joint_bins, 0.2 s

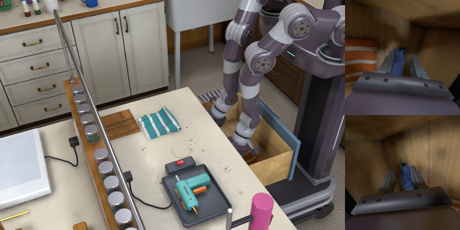R joints -27 78 54 45 39 -29 -102, 434 -79 621, 50 -10 -86, -86 -1 -50, 44. L joints -17 80 47 58 27 -35 -96, 429 134 622, 49 12 -86, 87 1 49, 44. Torso joints 762. Base. Camera 964 1046 1780, -25 -72 -64, -93 37 -4

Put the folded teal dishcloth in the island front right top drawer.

129 112 141 135 115 127 140 120 130 115 138 138 115 124 139 121 128 128 128 128
